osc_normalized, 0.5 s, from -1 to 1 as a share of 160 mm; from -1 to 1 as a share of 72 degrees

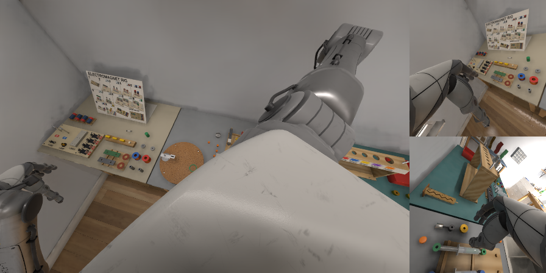R 30 -658 85, -1 1 -100, -98 -20 0, 45, tips 14 20 134, 26 82 136, 7 81 135, -11 43 71. L 498 233 393, 0 0 -100, -100 0 0, 104, tips 9 10 133, 25 -112 135, 6 -113 135, -11 -113 131. Base. Head -44 60. Camera 101 -48 845, 36 -35 -87, -69 -72 0

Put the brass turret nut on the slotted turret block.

[-0.066, -0.071, -0.209, -0.002, 0.000, 0.039, 0.13, 0.000, 0.000, 0.000, 0.000, 0.000, 0.000, 0.000, 0.000, 0.000, 0.000, 0.000, 0.000, 0.002, 0.000, -0.001, 0.000, 0.000, 0.000, -1.00, 0.000, 0.000, 0.000, 0.000, 0.000, 0.000, 0.000, 0.000, 0.000, 0.000, 0.000, 0.000, 0.000, 0.000, 0.000, 0.000, 0.000]
